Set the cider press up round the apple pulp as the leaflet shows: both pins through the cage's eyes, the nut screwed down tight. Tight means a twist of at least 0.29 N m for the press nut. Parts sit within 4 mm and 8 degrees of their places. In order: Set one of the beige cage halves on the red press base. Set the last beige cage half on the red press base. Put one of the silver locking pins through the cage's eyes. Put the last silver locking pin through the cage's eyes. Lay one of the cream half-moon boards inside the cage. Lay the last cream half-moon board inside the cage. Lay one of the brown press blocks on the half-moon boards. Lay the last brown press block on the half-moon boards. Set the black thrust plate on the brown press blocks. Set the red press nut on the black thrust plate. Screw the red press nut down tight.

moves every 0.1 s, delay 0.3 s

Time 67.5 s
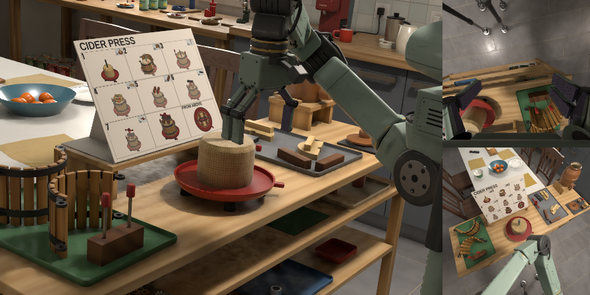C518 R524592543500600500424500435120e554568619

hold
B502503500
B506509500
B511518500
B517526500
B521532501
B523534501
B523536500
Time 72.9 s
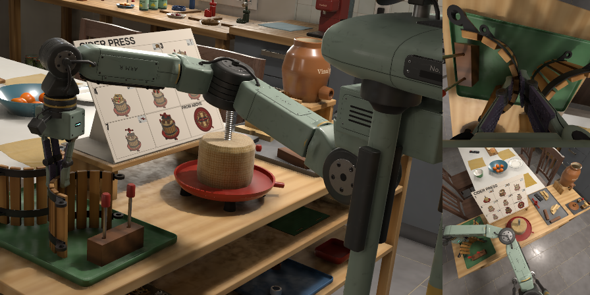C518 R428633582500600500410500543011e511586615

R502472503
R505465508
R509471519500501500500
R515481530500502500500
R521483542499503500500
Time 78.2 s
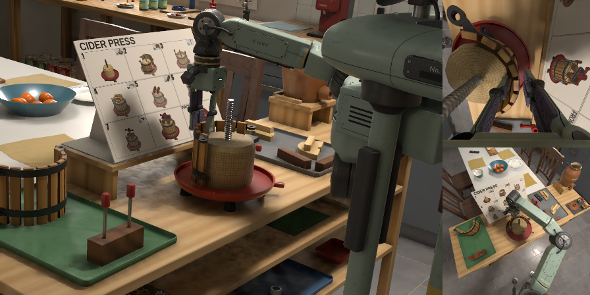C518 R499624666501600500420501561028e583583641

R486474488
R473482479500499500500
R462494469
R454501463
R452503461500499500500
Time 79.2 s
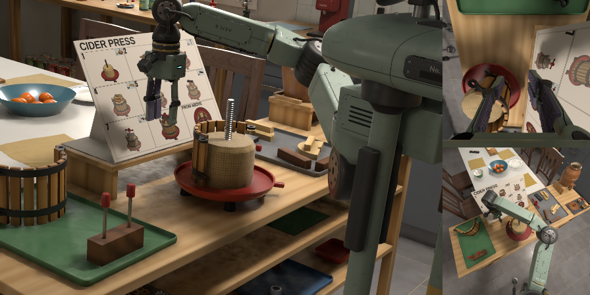C518 R472615643501600500419501559046e559576638

R452503461500499501500
R452503460500499501500
R452503460500499501500
R453503461
R458503466501499501500
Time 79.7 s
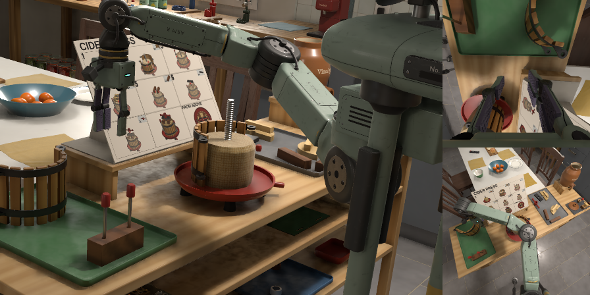C518 R446616620501600500418501558046e533576628

R468506475
R479509484500499501500
R490511493
R497511498
R500508501
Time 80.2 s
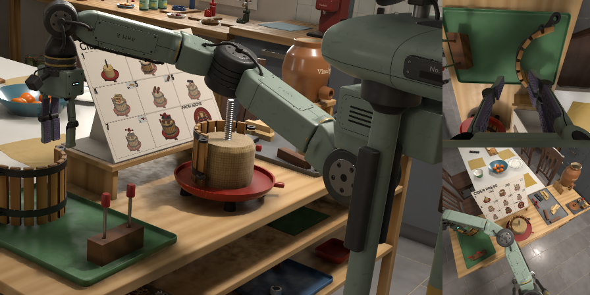C518 R423618600501600500417500556046e510578611

hold
hold
R500500500
hold
hold
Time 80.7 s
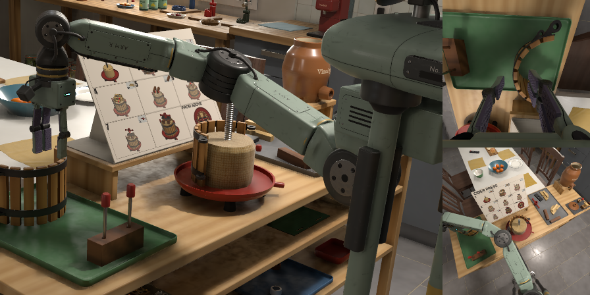C518 R421622598500600500417500556046e508580610

R500506500500500500484
R500514500
R500520500
R500521500
R500516500
R500509500500500500470
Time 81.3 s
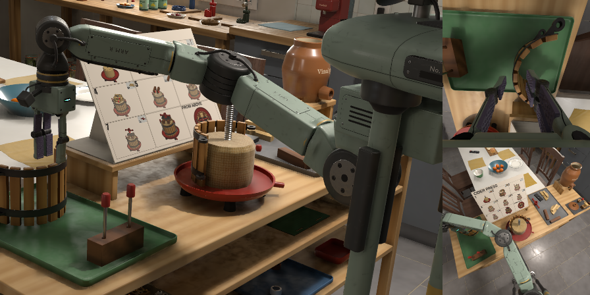C518 R421626598500600500417500556035e509582611

R500505500
R500503500
hold
hold
R501493500
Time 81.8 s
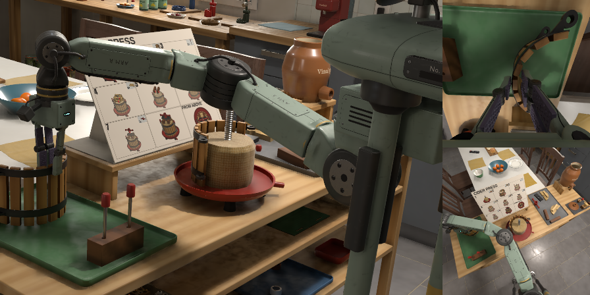C518 R421633598500600500417500556016e509585613

R501484500
R502467499
R505454499
R513454498
R522462496
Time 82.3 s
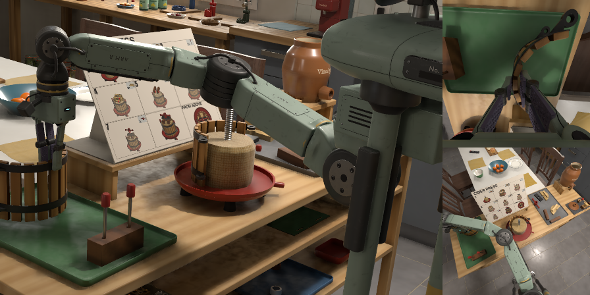C518 R421629598500600500417501556014e509584612

R534474495
R545483493500501500500
R554487493
R559487493
R563486494500501499500
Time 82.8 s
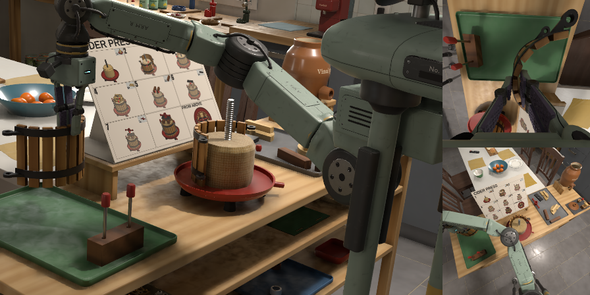C518 R433609597499600500417499556014e516573615

R562486496
R562486498
R562485500499501499500
R562485504
R561486507500501499500
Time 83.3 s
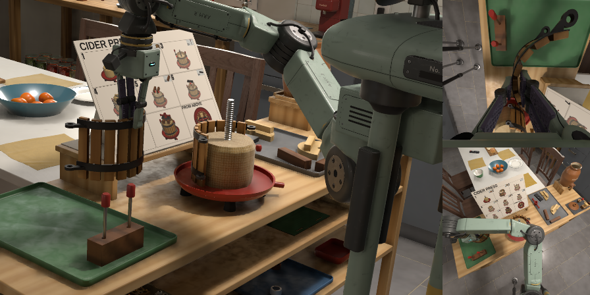C518 R466602594499600501418499557014e543567628

R562485511
R560485514500501499500
R557485520
R556485527499501500500e558507494
R551486534499501500500e561498483
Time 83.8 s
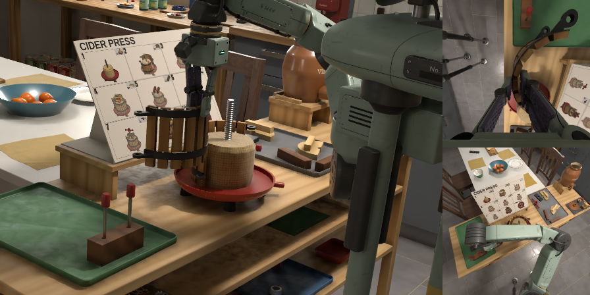C518 R500594599499600501419499559014e573566635

R546486539e555496479
R538487545501501499500e542497481
R531489549e532494481
R521493543e520494485
R513499533e512498492
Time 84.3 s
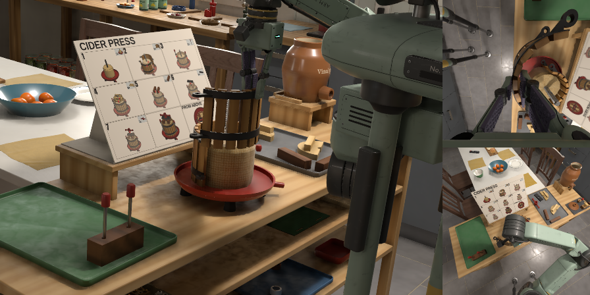C518 R527587617499600500420500560014e603569630

R507515525e510508499
R504533519e512516502
R503549513e518514496
R502556507500501501500e518515496
R501549503e514520501
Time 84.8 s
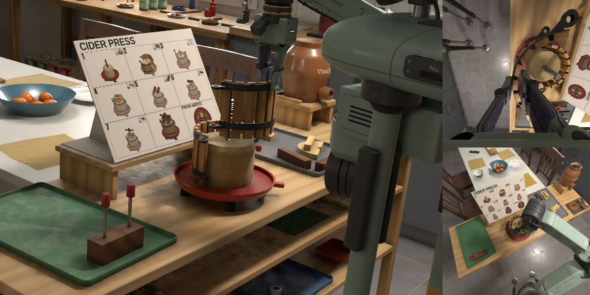C518 R535590636500600500420500560014e614568625

R500540501e509519503
R500527500
R500514500
R500505500
R500501500
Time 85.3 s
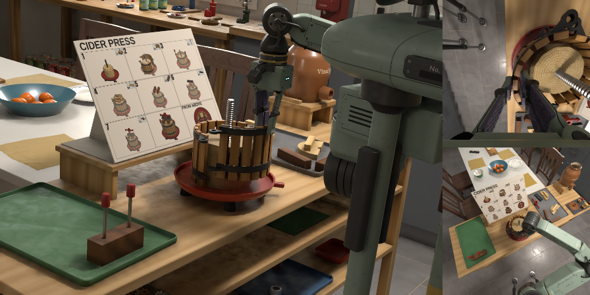C518 R536616639500600500421500561014e622578625

hold
hold
R500504500
R500509501500499500500
R500510501
R499509501
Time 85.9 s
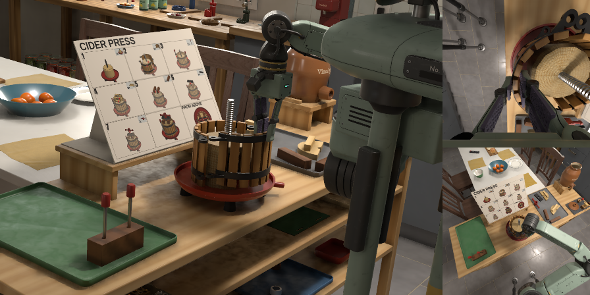C518 R536619639500600500421500561014e622580626

R497505502
R494501504
R492499507
R490499508
R491500507
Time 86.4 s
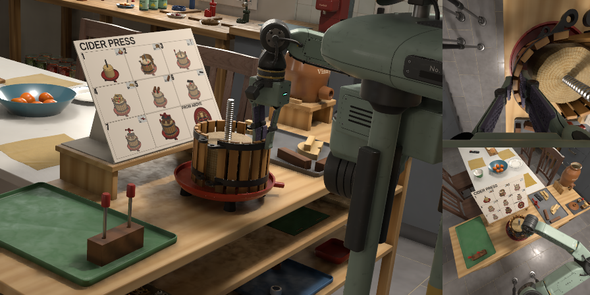C518 R535624639500600500420500560014e622583627

R492500506
hold
R499500501
hold
hold
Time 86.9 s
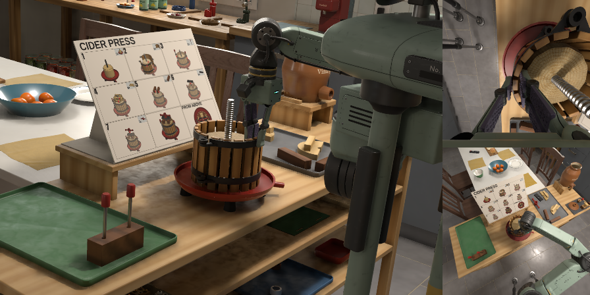C518 R530624643500600500420500560014e618582630

R500500500500500500517
hold
hold
hold
hold
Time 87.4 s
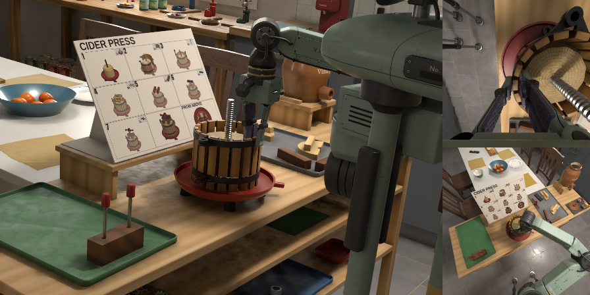C518 R530624643500600500420500560015e617582630

hold
R500497500500500500513
R500490500
R497481497
R492474492
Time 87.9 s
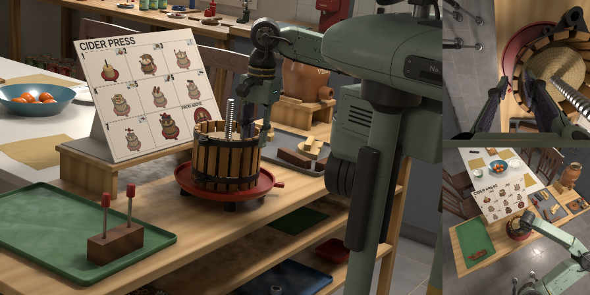C518 R530624643500600500420500560031e617582630

R483476482
R473487470
R464497461
R459501456
R458501455e457491512
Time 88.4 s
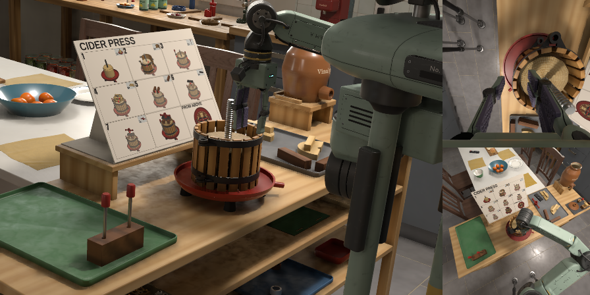C518 R525613637499600500420499560044e613576630

R457502454e452496513
R457502454e446503514
R458502454e443502510
R457501454e441499505
R458501455e439503501
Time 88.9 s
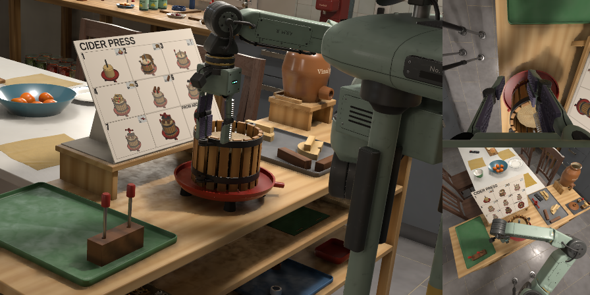C518 R503614613500600501420500560044e592570634

R457502454e439500495
R458502456e441501490
R457501454e438506486
R458502455e442503480
R459502457
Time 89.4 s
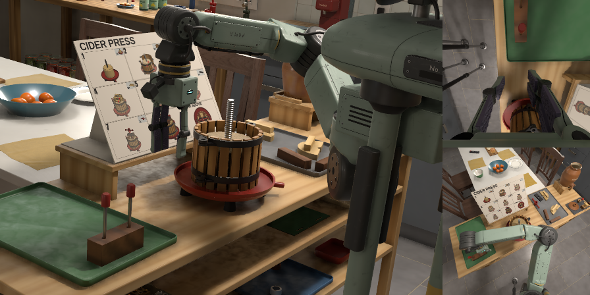C518 R480614587501600500420500561044e558570635

R462501459
R469503466
R478507478
R487510488
R495511496
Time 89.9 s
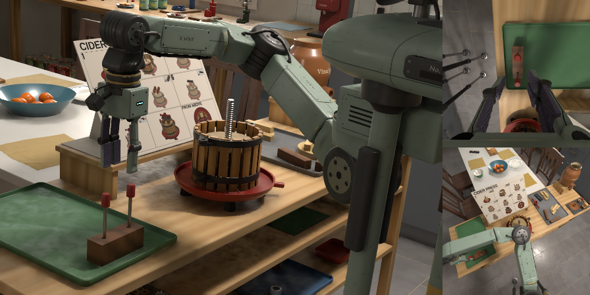C518 R459615562501600500420500560044e528569622

R499509500
R500505501
R500502501
hold
hold
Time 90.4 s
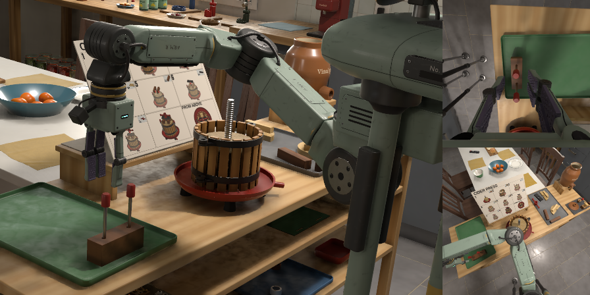C518 R455620557500600500420500560044e521571617

R500506500500500500488
R500512500
R500518500
R500519500
R500515500
R500509500500500500468
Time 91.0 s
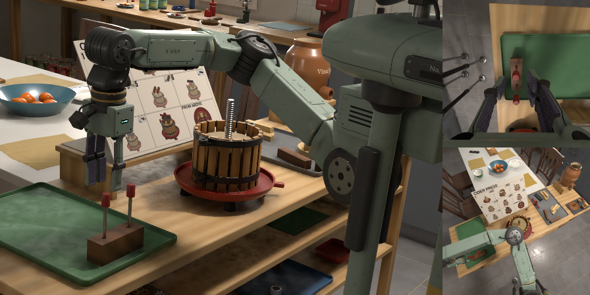C518 R455623557500600500420500560038e521572618

R500505500
hold
hold
hold
R500493500
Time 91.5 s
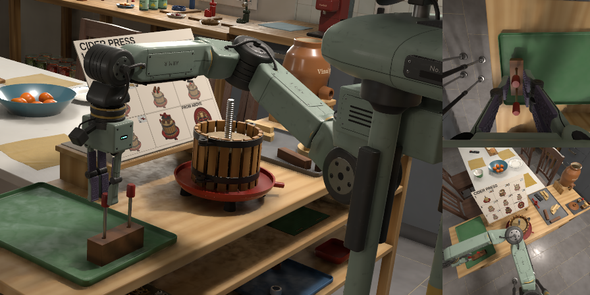C518 R455630557500600500420500560022e520575619

R500483500
R500468500
R501455501
R504446505e501489494
R507441511e503492497
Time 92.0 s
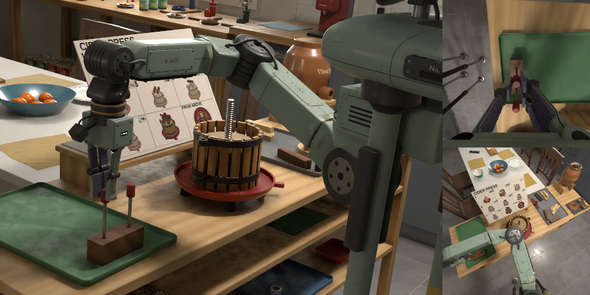C518 R455626557500600500420500560015e521574619

R514446523e513489503
R521455534
R527468544
R531481550
R533489554500500498500e544499521
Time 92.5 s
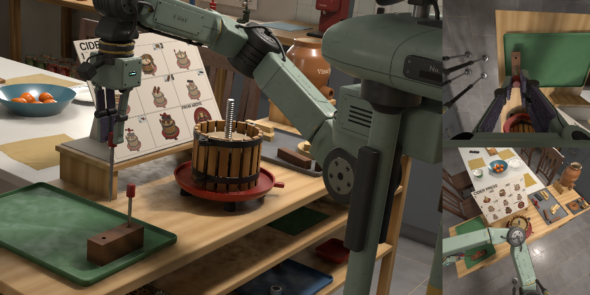C518 R457601561499600500420500560015e524567617

R534494555
R534496555
R533497554e542505515
R533497554e546499509
R533497554501500499500e546495504
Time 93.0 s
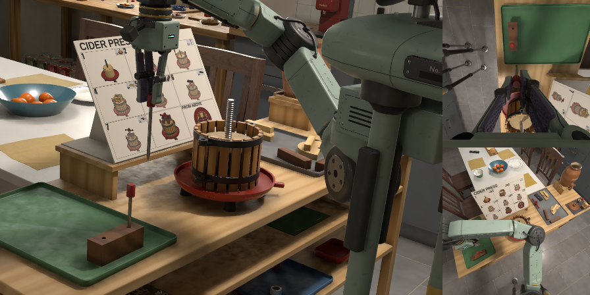C518 R474587590500600499420500560015e546565629

R532497553e543495501
R531497550e537495498
R526497543e529495497
R519498530e519496497
R510502516e510499499
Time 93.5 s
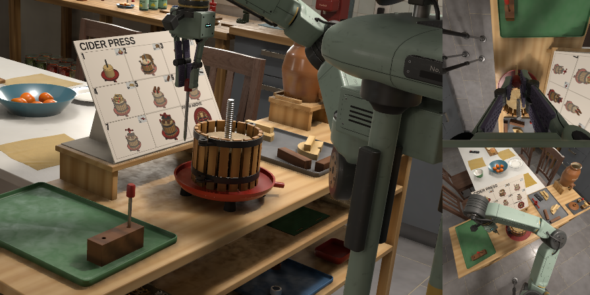C518 R489585617500600499420501560015e569566634

R504506507e504502501
R501505502
R500503501
hold
hold
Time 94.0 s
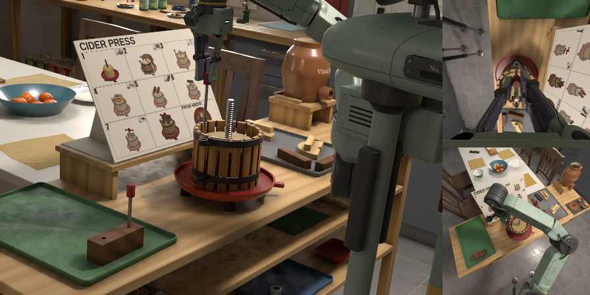C518 R499586634501600500420501560015e579565634

hold
R500504500
R500509500
R500513500
R500515500
R500517500
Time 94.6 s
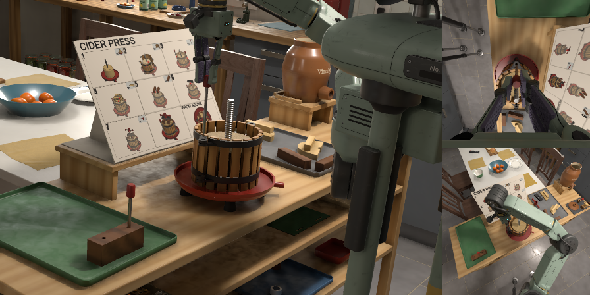C518 R500587635501600500420501560015e580566634

R500521500
R500528500
R500534500
R500532500
R500527500
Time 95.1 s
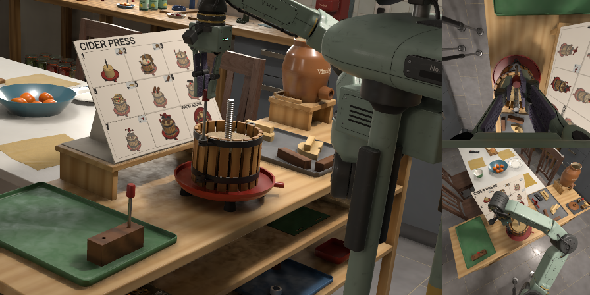C518 R499596635501600500420501560015e582570636

R500523500
R500520500
R500516500
R500513500
R500507500
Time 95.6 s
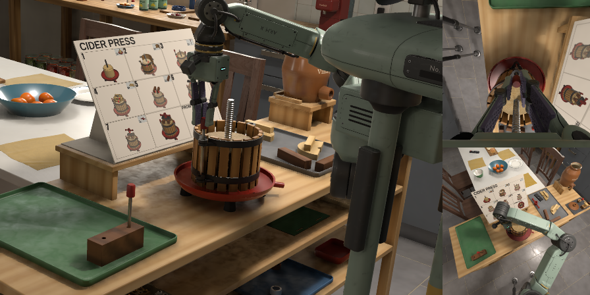C518 R499612635501600500420501560015e585578639

hold
hold
R500501500500500500518
hold
hold
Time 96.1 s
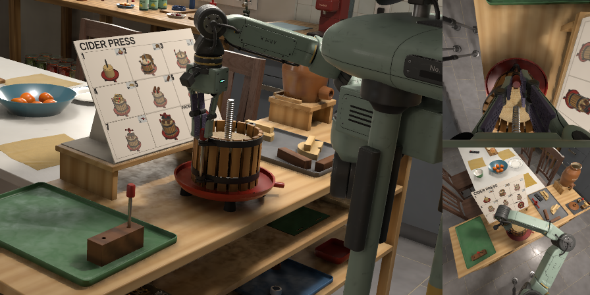C518 R499618635501600500420501560015e586581640

hold
hold
hold
R500496500500500500511
R500489500
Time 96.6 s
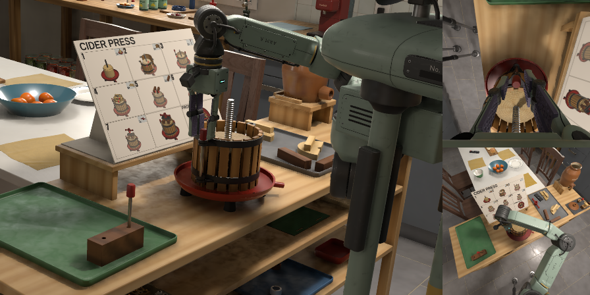C518 R499618635501600500420501560033e586581640

R498486496
R494487489
R487492478
R479497465
R473501455
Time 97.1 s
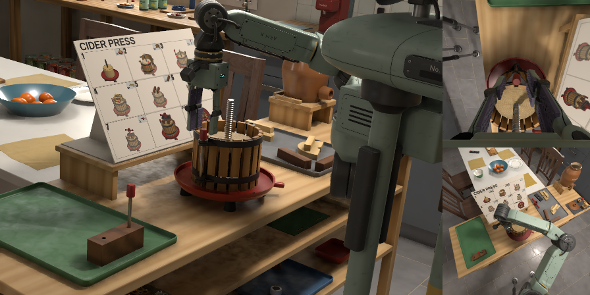C518 R499614634501600500420501560044e585579640

R471503450
R470503448
R469503446
R469503446499500501500
R470503447e453501491
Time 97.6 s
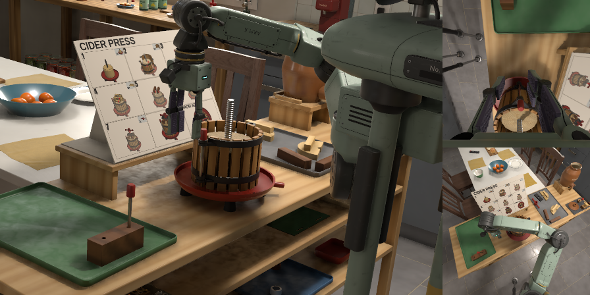C518 R488613614501600501420501560044e571573638

R470503448e450506490
R471503451500500501500
R477505461
R485508473
R491510486499500501500
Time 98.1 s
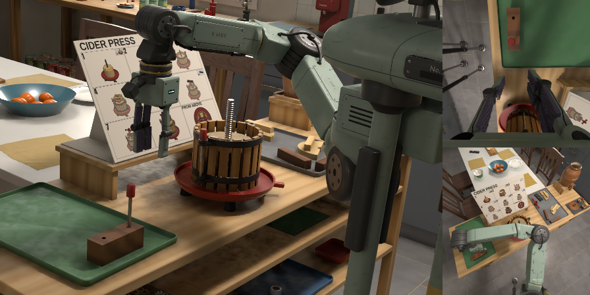C518 R472614585501600500420501560044e546571632

R496511495
R500508499
R500505500
hold
hold
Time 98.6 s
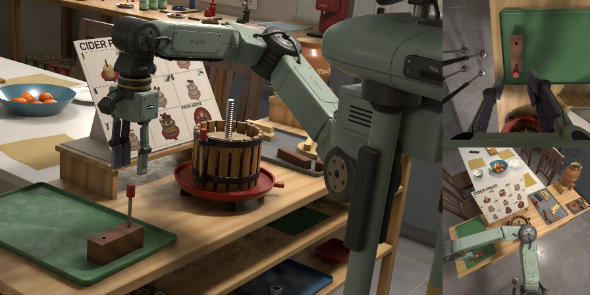C518 R465619571500600500420500560044e535571627

hold
R500506500500500500488
R500513500
R500518500
R500518500
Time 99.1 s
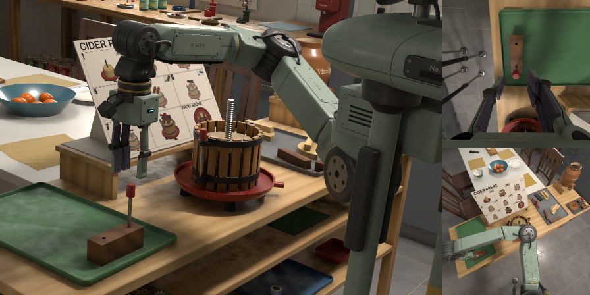C518 R465620571500600500420500560044e535571627

R500514500
R500509500500500500468
R500505500
hold
R500501500
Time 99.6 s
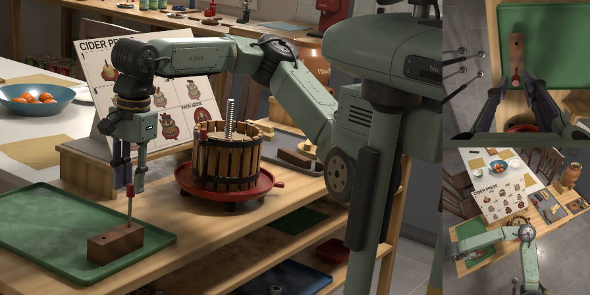C518 R465629571500600500420500560031e534575629

hold
hold
R500492500
R500482500
R500465500
